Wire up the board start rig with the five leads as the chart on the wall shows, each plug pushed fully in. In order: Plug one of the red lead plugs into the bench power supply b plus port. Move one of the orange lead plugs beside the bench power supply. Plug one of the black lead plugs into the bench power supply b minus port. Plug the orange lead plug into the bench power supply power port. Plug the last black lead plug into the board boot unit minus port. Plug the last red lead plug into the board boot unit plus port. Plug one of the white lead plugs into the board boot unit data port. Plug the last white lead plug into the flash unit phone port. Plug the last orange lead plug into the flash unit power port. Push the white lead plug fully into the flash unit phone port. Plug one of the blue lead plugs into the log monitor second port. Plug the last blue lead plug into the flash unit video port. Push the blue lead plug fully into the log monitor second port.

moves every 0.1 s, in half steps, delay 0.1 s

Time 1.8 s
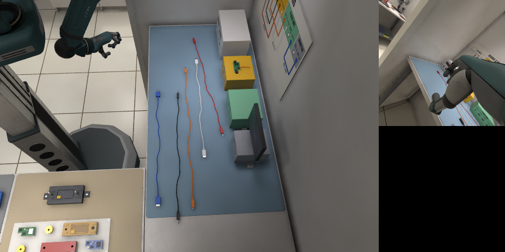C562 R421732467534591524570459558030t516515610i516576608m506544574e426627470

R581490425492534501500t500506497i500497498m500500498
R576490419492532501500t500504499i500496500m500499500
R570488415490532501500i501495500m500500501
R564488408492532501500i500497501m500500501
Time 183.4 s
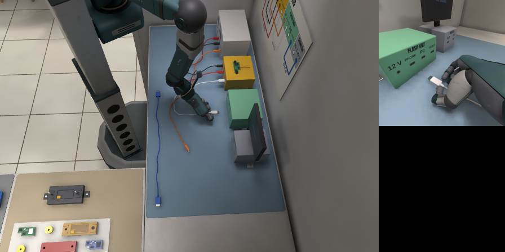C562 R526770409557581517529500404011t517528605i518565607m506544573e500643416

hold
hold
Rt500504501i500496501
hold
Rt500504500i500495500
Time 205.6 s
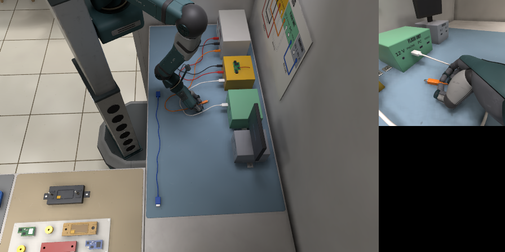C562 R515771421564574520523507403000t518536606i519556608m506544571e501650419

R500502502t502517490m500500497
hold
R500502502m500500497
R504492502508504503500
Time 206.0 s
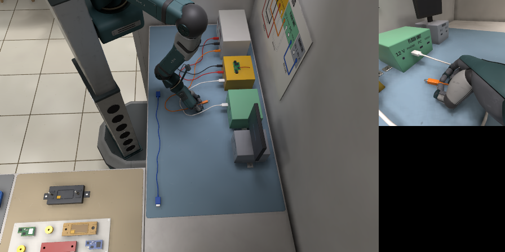C562 R515770421564574520523507403000t518536607i519556608m506544567e501650419

R512482503516506507500m500500497
R522474502523510510500t502516490i503485490m500500497
R526472500529514512500t501512493i502488493
R526476500531516514500m500501499
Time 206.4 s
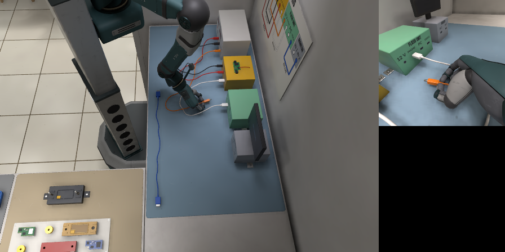C562 R518767421562574525518518403000t518536607i519556608m506544564e502642420

R526478502531518516500t501510495i501489494m500501499
R528482502529518518500t502512493i498488492
R530484500527518518500t504513492i497488492
R534490500525518520500t503512493i498489493
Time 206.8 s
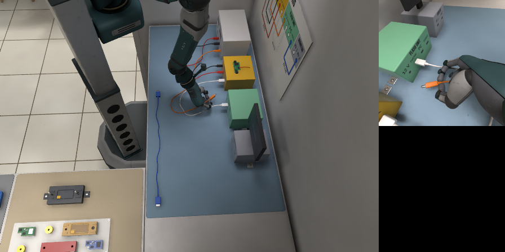C562 R524763422558574534502541409000t516540605i523551607m506545562e502627423

R534496500521516517500t503512493i502488493m500500501
R522498500511508511500t504514493i503487492
R508498499504502504500t504514492
Rt504515491i503486490
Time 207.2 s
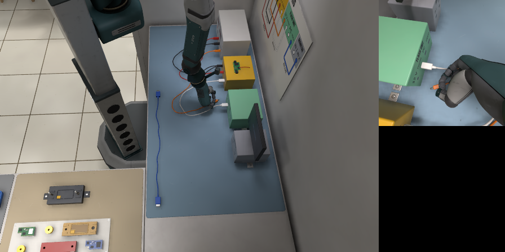C562 R530761422554575539487554417000t516541605i520550607m506545563e502620427

R500500500t504515491
R500500500500500500500
hold
R500500500498498500500
R494502502490488493500t503510494i502491493m500500502
R488502503479476489500t502500500i500502498m500498506
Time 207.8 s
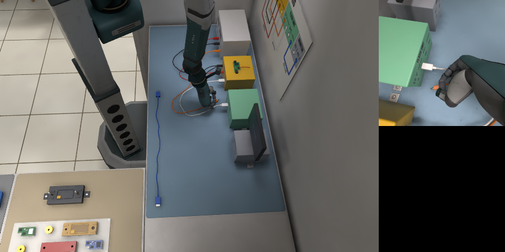C562 R530761422553575540487554417000t516541605i520550607m506545563e502620427

R484502503473470486500t501492501i498511500m500499507
R484504503471470486500t501489503i498512501m500499508
R484502503469470486500t501491502i499509501
R484502505469472488500i499505501m500499503
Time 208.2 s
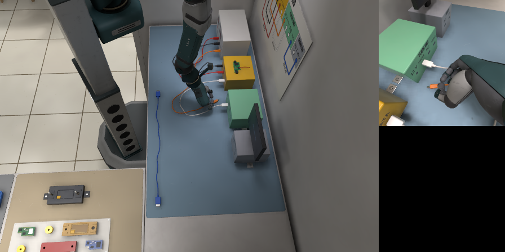C562 R527762422552577536509537408001t517535606i518559607m506544570e503625425

R486504503467472490500m500500502
R486504503467474490500i500500501
R484502503465476490500i500499500
R484502505467478490500
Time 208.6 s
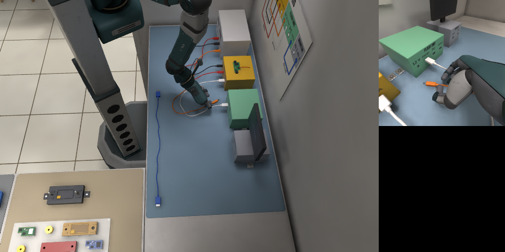C562 R523762422552581528531512406007t518531607i518564608m507543574e503633423

R490502503478486495500
hold
R502500500498500498500
hold
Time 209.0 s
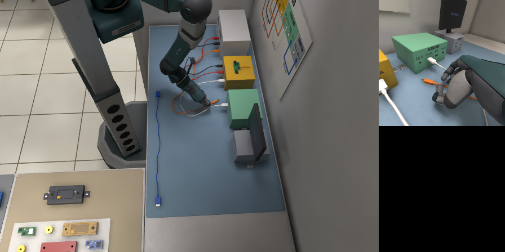C562 R521763422552583520542495409007t518531607i518563608m507543574e503639422

R500500500500500500500
R502502500
R518512499500498500500
R534522498500496500500
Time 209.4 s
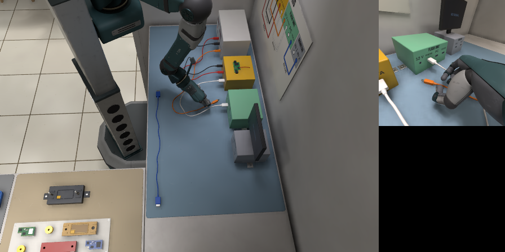C562 R521763422553583519542495409007t518531607i518563608m507543574e503639423

R532528496
R520528495
R510524495
R502520496
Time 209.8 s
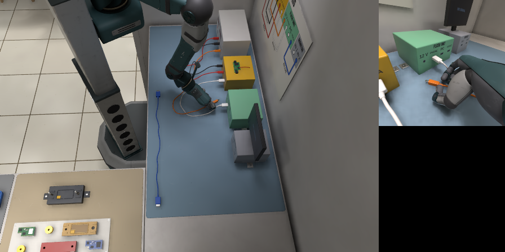C562 R527768421552583520544495410007t518531607i518562608m507543574e504643424

R500514498
R500506500
hold
Rt498500500
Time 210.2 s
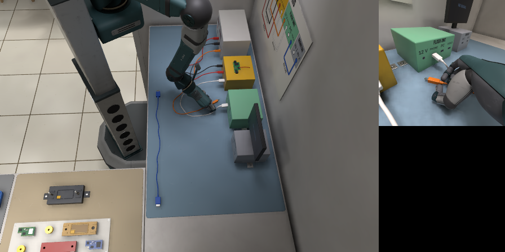C562 R527771421552583520544494410006t519531606i518562608m507543574e504645424

Rt498504500i500495500
Rt499504500i501495500
Ri501495500
Rt499504500i501495500
Ri500495500
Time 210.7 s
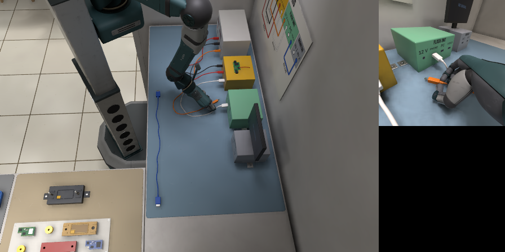C562 R527771421552583520543495410002t519534606i519558608m507543574e504645424

Ri499500500
Rt499501499i500497498
Rt500508496i502491495m500500498
Rt500514492i503485491m500500497
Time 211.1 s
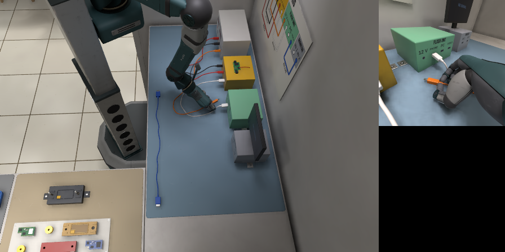C562 R527771421552583520543495410000t519535606i519556608m507543574e504645424

Rt501517491i504484490m500500497
Ri504483489m500500497
Ri504483489m500500497
Rt501518490m500500497
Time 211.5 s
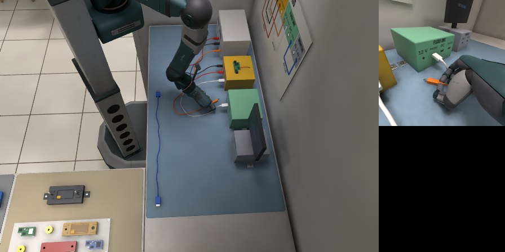C562 R527771421552583520543494410000t519535606i519555608m507543571e504645424

Ri504483488m500500497
hold
R502504500502500500500m500500497
R502494500510506505500
R502482500522512507500m500500497
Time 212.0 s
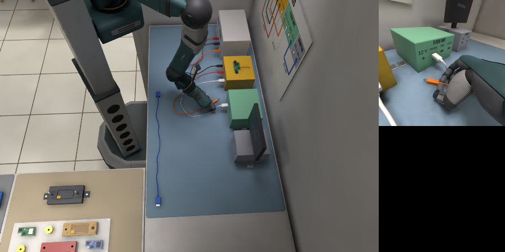C562 R527771421552583521543496410000t519535607i519555609m507544566e504645424

R502476500527518510500t501517490i504483488m500501498
R502478500529520510500m500501498
R502480500529522512500t502518489i504482487m500501499
R500482500529524512500
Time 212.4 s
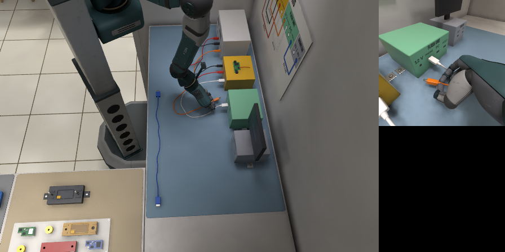C562 R528766421550581530529517406000t518535607i519554609m507545563e504635424

R500484498527524512500
R500488498525524514500t502515492i503485490
R502490500525524516500t502516490i504484488
R504490500525526516500
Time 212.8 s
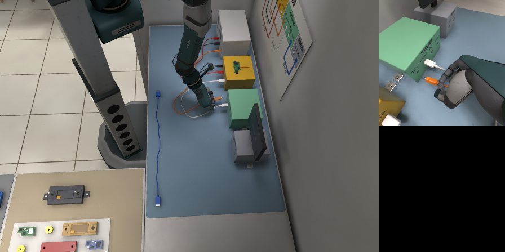C562 R528763422550578538509539408000t518538606i519552609m507545563e503626425

R506492498523526516500t502517490
R510496499521524515500i504483487
R508498499513516511500t502514492i503486490
R502500500506506504500
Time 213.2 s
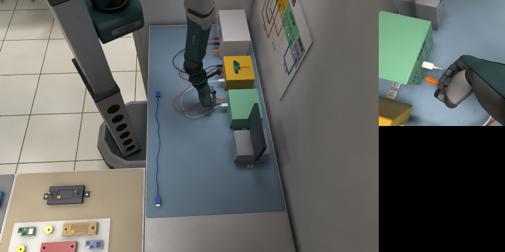C562 R530762422549577542488553416000t518538606i519552609m507545563e502620427

Rt501511494i502488492m500501499
Rt501508496i502491494
R500500498
R502498498496492498500
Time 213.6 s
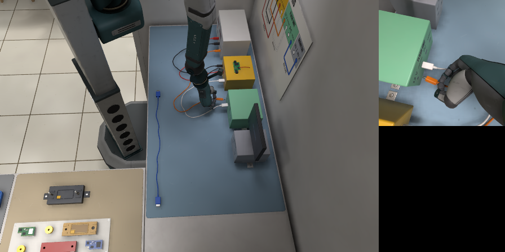C562 R530762422549577542486554417000t517538606i519552609m507546562e502619427

R504498498490484495500
R504498496488482493500
R504498496488482495500
R502498498492488497500
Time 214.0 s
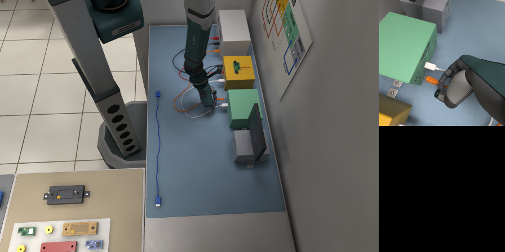C562 R530761421546578542497548413000t517538606i519552609m507546562e502620426

hold
hold
R506500502500496504500
R510500503501492508500
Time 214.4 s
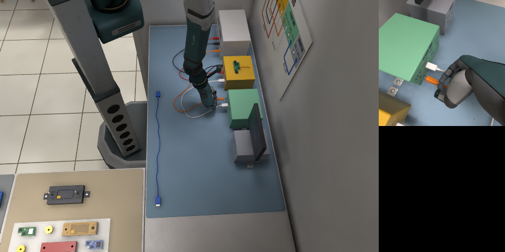C562 R530761421545579542501547411000t517537606i519552609m507546562e502620426

R512498501502494506500
R512498501
R508500501t501510494i502489492m500499501
Rt502512493i503488491
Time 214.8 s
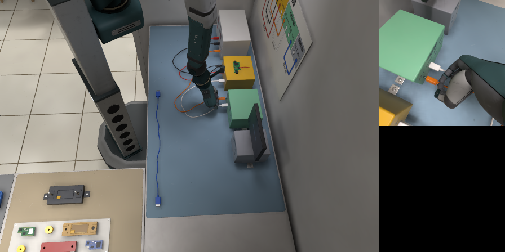C562 R532761421541580544502547412000t517537607i519553609m507546562e502619427

Rt502514492i503486490
Rt502515491i503485489
Rt503517489i504483487
R506500500t503518489
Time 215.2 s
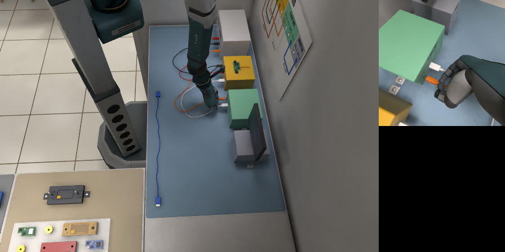C562 R532761421541580544502547412000t517537607i519553609m507545563e502619427

R508500501500498500500
R512500501
R514500501500498502500
R518498501
R520498501500498500500
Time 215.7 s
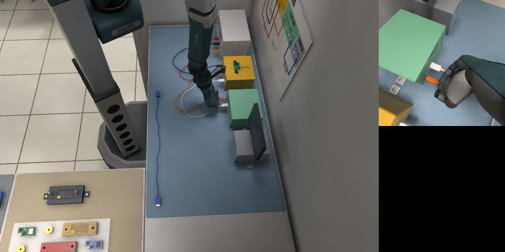C562 R533761421539580545502548412000t517538607i519553609m507545563e502619427

R520498501500498500500
hold
R518500499
hold
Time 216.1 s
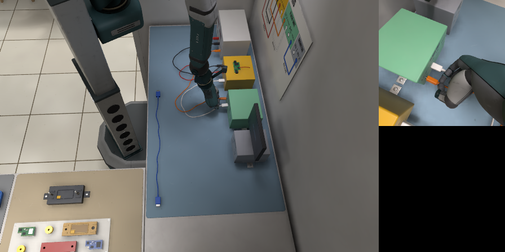C562 R533761422539580545502548413000t516538607i519553609m507545563e502618428

hold
R520500499
R524500500
R526498498498496500500
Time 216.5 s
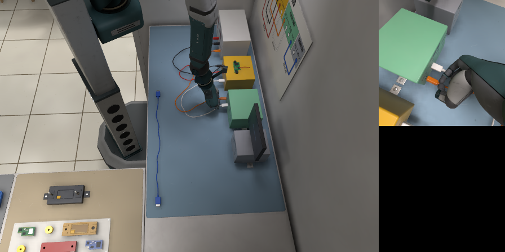C562 R534761422539580545502548413000t515538607i519553609m507545563e502619428

R526498498
R526498498
hold
R526498500498496498500
hold
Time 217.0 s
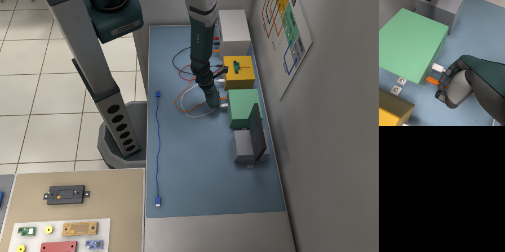C562 R534761421538581546501549413000t515537607i519553609m507545563e502619428

hold
R528500500
hold
R528496500
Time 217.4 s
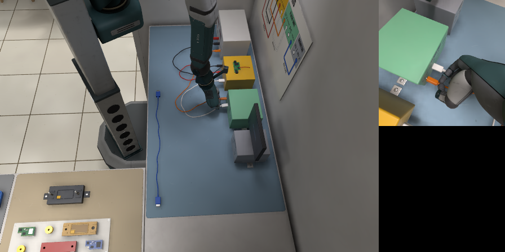C562 R534761421538580546501549413000t515537607i519553609m507545563e502619428

R528494500
R528496502
R528502504
R528504502
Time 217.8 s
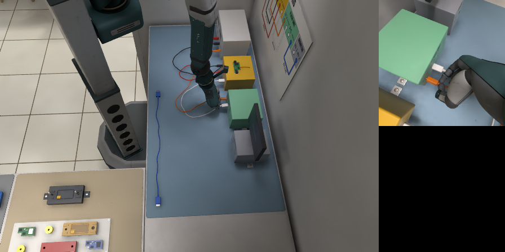C562 R534761421538580546501549413000t515538607i519553609m507545563e502618428

R528504498
R528502496
R528498494498496498500
R528496498
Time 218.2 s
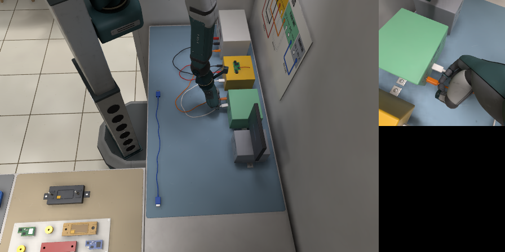C562 R534761421538580545501549413000t515537607i519553609m507545563e502619427

R528498502
hold
hold
R520500505502506496500
R512502505505516492500
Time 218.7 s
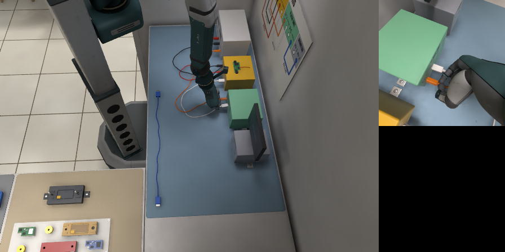C562 R534761421539580545501549413000t515537607i519553610m507545563e502619427

R508502505507522490500
R506502504507524488500
R508502505507520490500
R512502503504514494500
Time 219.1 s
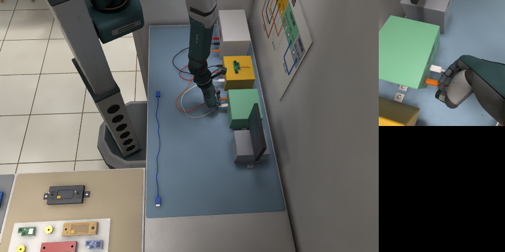C562 R535761421551575541490552415000t515538606i519553610m507545563e503620428

R516500501
R518500501502502498500
hold
hold
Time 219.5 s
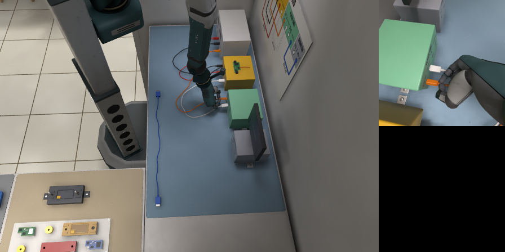C562 R535761422555573540486555418000t515538606i519553610m507545563e503620428

hold
hold
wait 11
R508500501
R500500504
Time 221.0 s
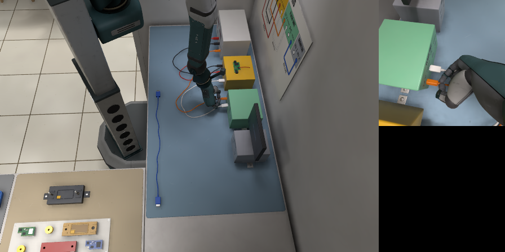C562 R535761422556573540486555418000t515538606i519553610m507545563e503620428

R498500504500500500500
hold
hold
Rt504515491i504483487
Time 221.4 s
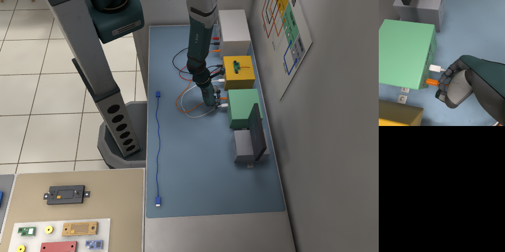C562 R535761422556573539486555418000t515538606i519553610m507545563e503620428

Rt504511494i503486490m500501499
Rt503508496i502490493
hold
hold
Rt502505497i500494494m500499503
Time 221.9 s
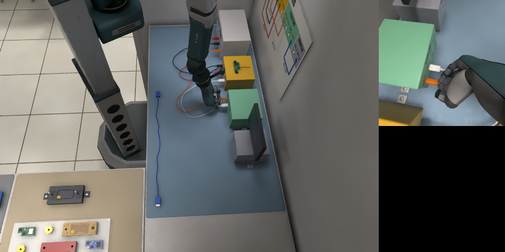C562 R534761422556573539486555418000t516538606i520553610m507546562e503620428

Rt501499499i499502497m500499506
Rt501496500i499507498m500499508
Rt501495501i499508499
Ri498508501m499500506
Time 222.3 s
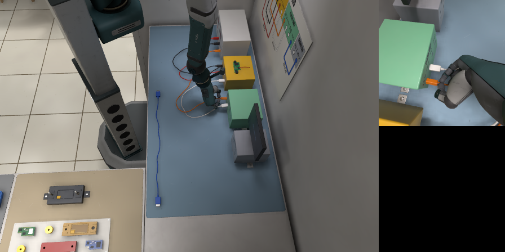C562 R535761422556573539486555418000t517537606i519555607m507544568e503620429

Rt500498500m499499505
Ri499504501m500500502
R494496500m500500501
R470480498500504500500
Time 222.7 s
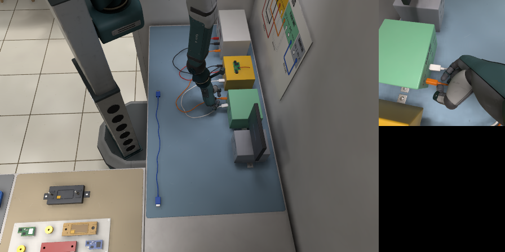C562 R535761422556573539486555418005t517533606i518562608m506544574e503620429

R454468495500508500500
R468478498i500499500
R490494499500502500500i500498500
hold
